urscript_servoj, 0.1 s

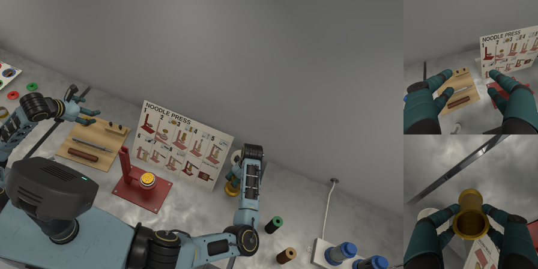R joints 38 56 -26 81 61 -100 -131, 498 -449 162, 0 0 -100, -74 68 0, 35, tips 19 -25 130, 19 26 131, -19 27 130, -19 -26 130. L joints 42 41 -18 130 55 -98 113, 502 167 380, 63 -30 -71, -44 -90 -1, 62, tips 19 39 131, 19 -39 131, -19 -40 131, -19 40 131. Torso joints 790. Base. Camera -96 -274 1281, 57 1 -82, 21 -97 13
servoj([0.6552, 0.9811, -0.4595, 1.4132, 1.0640, -1.7455, -2.2843]) # right
rq_move(174) # right
set_thumb([0.019, -0.025, 0.130]) # right
set_index([0.019, 0.026, 0.131]) # right
set_middle([-0.019, 0.027, 0.130]) # right
set_ring([-0.019, -0.026, 0.130]) # right
servoj([0.7344, 0.7077, -0.3117, 2.2675, 0.9582, -1.7130, 1.9785]) # left
rq_move(113) # left
set_thumb([0.019, 0.039, 0.131]) # left
set_index([0.019, -0.039, 0.131]) # left
set_middle([-0.019, -0.040, 0.131]) # left
set_ring([-0.019, 0.040, 0.131]) # left
set_torso([0.790])
set_base([0.000, 0.000, 0.0000])

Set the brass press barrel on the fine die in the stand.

servoj([0.5876, 1.0482, -0.4138, 1.6883, 1.1778, -1.8148, -2.2950]) # right
rq_move(207) # right
set_thumb([0.019, 0.001, 0.119]) # right
set_index([0.020, -0.015, 0.109]) # right
set_middle([-0.018, -0.014, 0.108]) # right
set_ring([-0.018, 0.015, 0.108]) # right
servoj([0.7298, 0.7105, -0.3079, 2.2701, 0.9592, -1.7113, 1.9778]) # left
set_ring([-0.019, 0.041, 0.131]) # left
set_base([0.000, 0.000, -0.0002])
